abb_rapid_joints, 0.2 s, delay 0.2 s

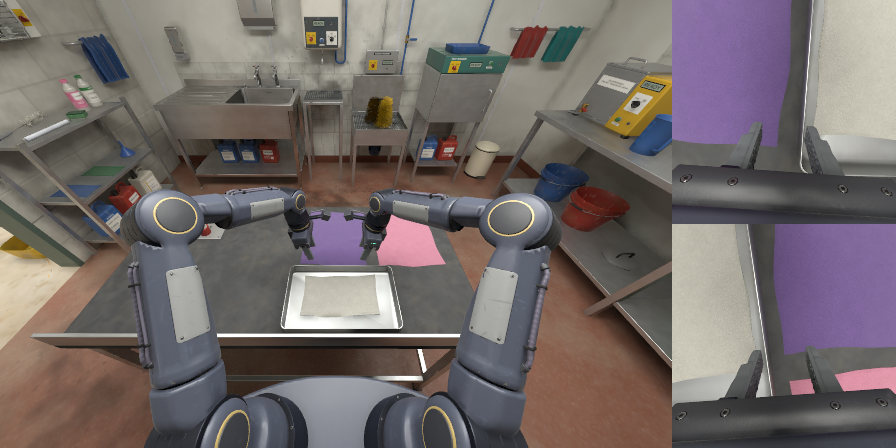R joints 6 49 25 82 -33 59 -57, 545 -95 92, 0 19 -98, 100 -3 0, 48. L joints 1 49 19 80 -27 59 -65, 547 87 92, -2 -19 -98, -100 3 2, 48. Torso joints 512. Base. Head 0 45. Camera 55 0 709, 71 0 -71, 0 -100 0
T_ROB_R: MoveAbsJ [5.8,48.6,25.4,82.0,-33.1,58.8,-57.1], vmax, fine, tool0;
T_ROB_R: g_MoveTo 47.5;
T_ROB_L: MoveAbsJ [1.0,48.8,18.8,79.8,-26.7,59.0,-64.6], vmax, fine, tool0;
T_ROB_L: g_MoveTo 47.6;
Set_torso [512.0];
Set_base [0.0,0.0,0.0];
Set_head [0.0,44.7];

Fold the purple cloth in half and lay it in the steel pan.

T_ROB_R: MoveAbsJ [3.3,62.5,25.7,53.9,-31.3,69.3,-65.6], vmax, fine, tool0;
T_ROB_L: MoveAbsJ [0.6,63.6,20.0,49.5,-25.4,72.1,-75.6], vmax, fine, tool0;
Set_base [0.0,0.2,0.0];
Set_head [-0.1,44.7];
